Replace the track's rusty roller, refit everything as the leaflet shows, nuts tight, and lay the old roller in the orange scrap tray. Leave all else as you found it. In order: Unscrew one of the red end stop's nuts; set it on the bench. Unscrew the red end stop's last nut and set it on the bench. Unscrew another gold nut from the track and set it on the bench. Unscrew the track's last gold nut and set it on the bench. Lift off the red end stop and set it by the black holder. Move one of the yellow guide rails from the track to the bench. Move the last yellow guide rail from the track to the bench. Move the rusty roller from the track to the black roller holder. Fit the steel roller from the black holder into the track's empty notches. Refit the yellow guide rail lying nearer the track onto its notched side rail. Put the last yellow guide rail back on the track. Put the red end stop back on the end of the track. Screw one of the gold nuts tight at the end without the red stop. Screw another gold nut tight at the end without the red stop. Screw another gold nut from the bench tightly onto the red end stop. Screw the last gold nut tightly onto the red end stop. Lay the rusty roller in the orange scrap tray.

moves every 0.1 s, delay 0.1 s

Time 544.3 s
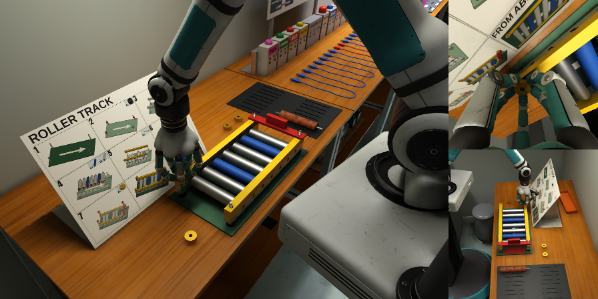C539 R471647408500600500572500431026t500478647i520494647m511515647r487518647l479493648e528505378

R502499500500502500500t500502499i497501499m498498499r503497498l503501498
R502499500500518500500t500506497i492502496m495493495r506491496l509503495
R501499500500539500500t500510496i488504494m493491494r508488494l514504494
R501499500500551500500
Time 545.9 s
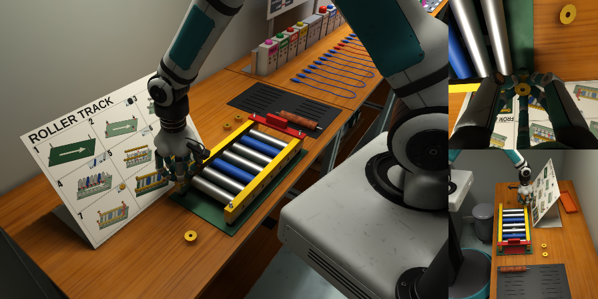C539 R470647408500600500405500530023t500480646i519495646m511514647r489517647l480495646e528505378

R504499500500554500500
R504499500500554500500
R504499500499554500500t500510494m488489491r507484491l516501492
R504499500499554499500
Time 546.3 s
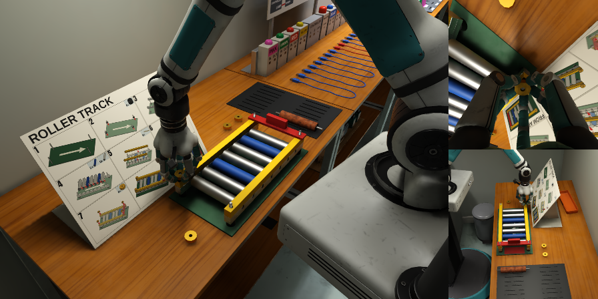C539 R470647408499600500464500593023t500480646i519495646m511514646r489516646l481494646e528505378

R504499499500554499500
R504499499500554500500
R504499499500554500500
R504499499500554500500
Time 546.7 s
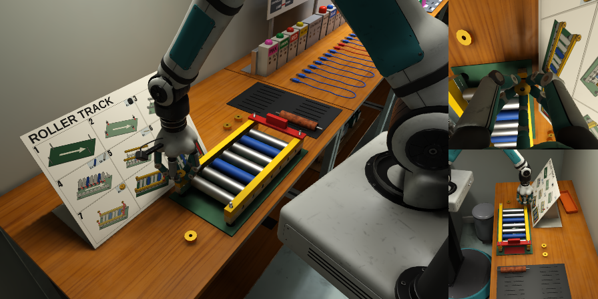C539 R471647409500600500533500594023t500479646i519495646m511514646r489516646l481494646e528505378

R503499498500554500500
R503499498500554500500
R503499498499554500500
R502499498499554500500t500506497i492502496m494495496r504492496l509501496
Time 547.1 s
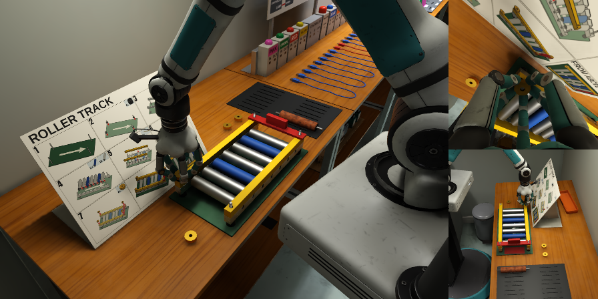C539 R471648408500600500594501533023t500479646i519494646m511513646r489516646l480494646e528505378

R502499499500554500500t500501500i499500500m499500500r500499500l501500500
R502499499500547499500t500499500i501500500m500501500r500501500l499500500
R501499499500528500500m501501500r500501500
Rt500500499i501500499r499501499l500500499
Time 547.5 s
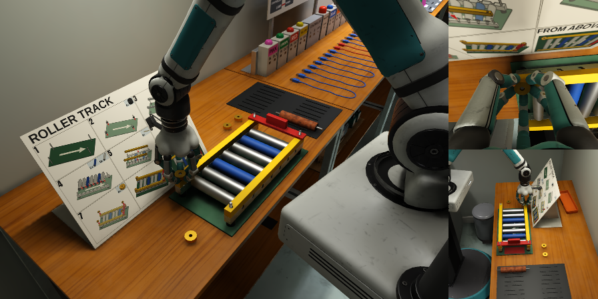C539 R471647408500600500598500480026t500477647i521494647m512515647r489517647l479494647e528505378

Rt500499500m500501500l499499500
Rt500496500i503499500m502503500r497503500l497498500
Ri503499500m502504499
Rt500498499
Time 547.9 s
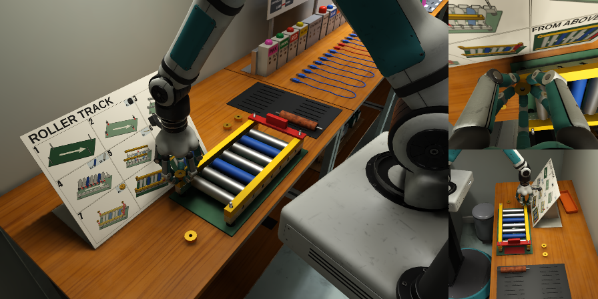C539 R471648408500600500598500479032t500474647i523493646m514517646r487519646l477492647e528505378

R501498500t500501500m502504500r498502500
Rt500501500m501503501r499501500
Ri501499500
hold
hold
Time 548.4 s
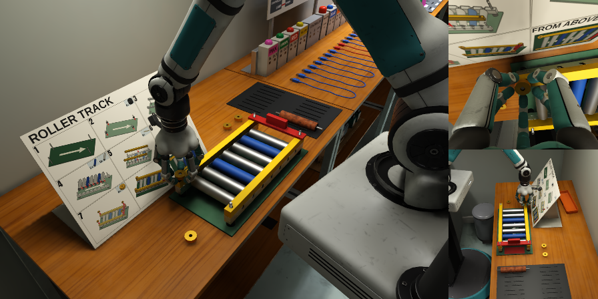C539 R471647408500600500598500479035t500475646i524492646m515521647r485521647l476492647e528505378

R501499500500478500500
R501499500500456500500
R502499500500447500500
R502499500500446500500
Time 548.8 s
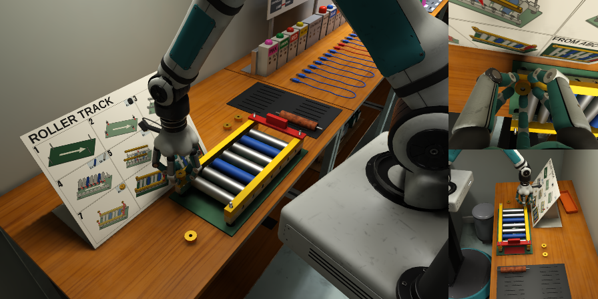C539 R471647408500600500595500530035t500475646i525492646m515521647r485521647l476492647e528505378

R502499500500446500500
R501499500500446500500
R501499500500446500500
R501499500500446500500
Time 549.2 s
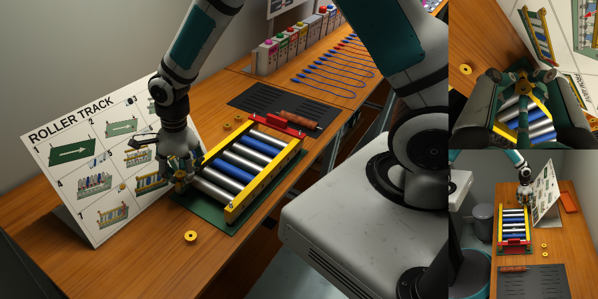C539 R471647408500600500545500589035t500475646i525492646m515521647r485521647l476492647e528505378

R502499500500446500500
R502499500499446500500
R501499500499446500500
R501499500500446500500
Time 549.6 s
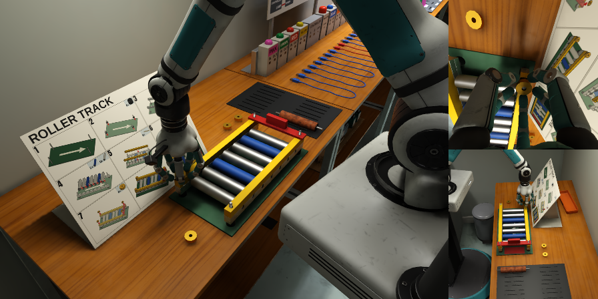C539 R471647408500600500467500594035t500475646i525492646m515521647r485521647l476492647e528505378

R501499499500446500500
R501499499500446500500
R501499500500446500500
R502499500500446500500
